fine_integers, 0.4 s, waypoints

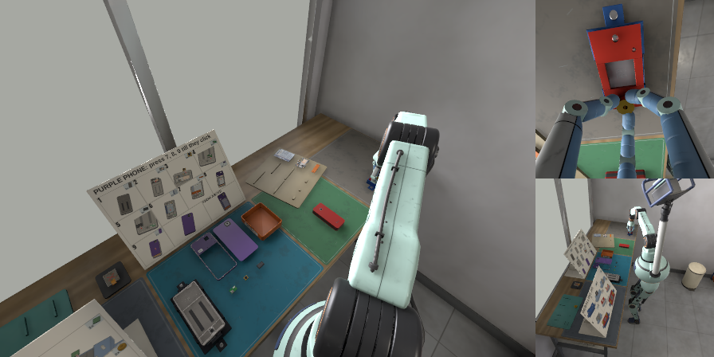R 218 -650 43, 1 1 -100, -79 61 0, 19, tips 0 -17 146, 18 -1 145, -11 13 145. Base. Camera 27 154 768, 50 -47 -72, -69 -73 0
21817,-65004,4301,-13809,28122,26,1858,0,-1666,14617,1773,-55,14536,-1131,1332,14544,0,0,0

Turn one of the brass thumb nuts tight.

21743,-64936,4401,-13715,28182,26,3398,0,-2688,14661,2484,1016,14653,-2239,1593,14663,-6,17,0
